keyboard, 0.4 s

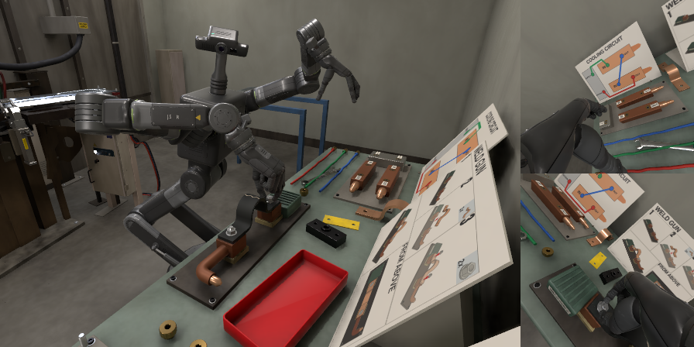R 25 355 668, 0 100 -1, 96 0 -26, 3, tips 14 35 124, 15 62 126, 7 45 63, -10 42 56, -22 41 51. L 257 170 1019, 0 100 0, -96 0 28, 96, tips 15 12 123, 21 -106 124, 4 -106 125, -13 -107 122, -28 -104 102. Base. Camera 437, 0 40 92, 100 -1 0

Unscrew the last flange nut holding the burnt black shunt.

R> r3 q42 x3
